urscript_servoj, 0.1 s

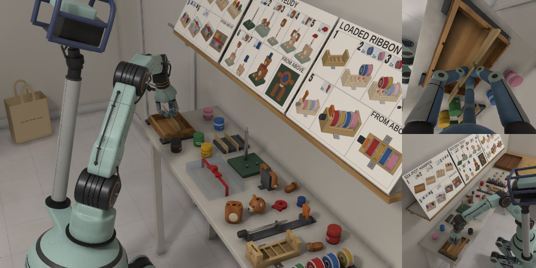R joints -49 22 78 -20 60 61, 453 409 66, 22 6 -97, 97 -10 22, 0, tips 0 -9 146, 5 5 145, -5 5 145. Torso joints 13. Base. Camera -404 -1370 1065, 43 76 -48, 87 -49 0
servoj([-0.8508, 0.3920, 1.3570, -0.3540, 1.0543, 1.0610])
rq_move(255)
set_thumb([0.000, -0.009, 0.146])
set_index([0.005, 0.005, 0.145])
set_middle([-0.005, 0.005, 0.145])
set_torso([0.013])
set_base([0.000, 0.000, 0.0000])

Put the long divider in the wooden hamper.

servoj([-0.8795, 0.3656, 1.4183, -0.4450, 1.0002, 1.1394])
rq_move(209)
set_thumb([0.000, 0.015, 0.131])
set_index([-0.021, -0.012, 0.123])
set_middle([0.021, -0.012, 0.123])
